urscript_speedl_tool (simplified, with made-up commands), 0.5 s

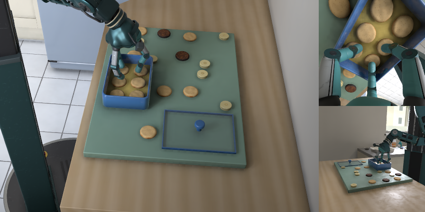R -60 857 979, 9 99 -12, -100 8 -5, 47, tips 0 -32 153, 27 16 153, -27 16 153. Base. Camera 1829, 3 72 70, 100 -4 0

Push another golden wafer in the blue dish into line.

speedl(in_tool([-0.004, 0.001, 0.009, 0.00, 0.00, 0.00]), a=5)
rq_move(175)
set_thumb([0.000, 0.000, 0.000])
set_index([0.000, 0.000, 0.000])
set_middle([0.000, 0.000, 0.000])
set_base([0.000, 0.000, 0.000])
